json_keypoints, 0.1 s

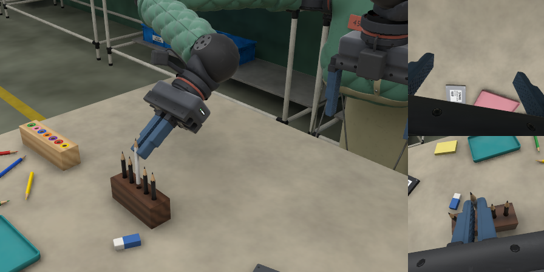R 1021 -64 118, 81 -12 -58, -15 -99 -1, 6. L 837 242 202, 0 0 -100, 0 100 0, 110. Camera 1471 432 512, -68 -55 -49, -63 78 0
{"right": {"points": [924.1, -50.0, 187.4, 1023.1, -51.4, 118.3, 1019.1, -77.2, 118.2]}, "left": {"points": [837.1, 241.6, 321.9, 836.9, 306.8, 202.0, 836.8, 176.8, 201.8]}}

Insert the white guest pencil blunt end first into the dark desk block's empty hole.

{"right": {"points": [926.5, -49.3, 185.4, 1024.2, -51.1, 114.8, 1020.5, -75.7, 114.6]}, "left": {"points": [837.2, 241.6, 321.7, 837.1, 306.8, 201.8, 837.0, 176.8, 201.6]}}
